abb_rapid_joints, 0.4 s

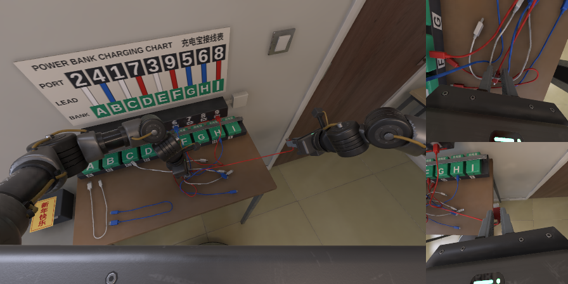R joints 57 61 -77 120 -46 -34 100, 507 -287 197, 50 27 -82, 47 -88 0, 16. L joints 52 23 -80 89 -69 -30 66, 462 107 46, 5 -20 -98, -97 -23 0, 20. Torso joints 936. Base. Head 0 56. Camera 121 0 770, 56 0 -83, 0 -100 0
T_ROB_R: MoveAbsJ [56.6,60.7,-76.7,120.0,-46.3,-33.6,100.1], vmax, fine, tool0;
T_ROB_R: g_MoveTo 15.8;
T_ROB_L: MoveAbsJ [52.1,23.2,-79.7,88.8,-69.0,-30.1,65.9], vmax, fine, tool0;
T_ROB_L: g_MoveTo 20.1;
Set_torso [936.4];
Set_base [0.0,0.0,0.0];
Set_head [0.1,56.0];

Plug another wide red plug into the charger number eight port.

T_ROB_R: MoveAbsJ [56.9,61.5,-76.5,120.2,-46.8,-32.8,100.1], vmax, fine, tool0;
T_ROB_R: g_MoveTo 0.0;
T_ROB_L: MoveAbsJ [52.1,23.2,-79.7,88.8,-69.1,-30.1,66.0], vmax, fine, tool0;
T_ROB_L: g_MoveTo 20.0;
